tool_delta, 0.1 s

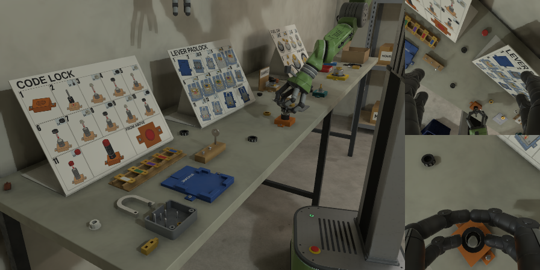R 290 398 1215, -58 79 -19, -32 0 95, 0, tips 18 -9 130, 18 4 130, -18 23 130, -18 -22 130. L -68 52 1162, -1 100 0, -8 0 100, 126, tips 18 74 147, 18 -74 147, -18 -74 147, -18 74 147. Base. Camera 455, 0 38 92, 100 0 0

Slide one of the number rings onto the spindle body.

R499501501500500500501t500502499i500498498m500498499r500503500 L500500500 B500500500
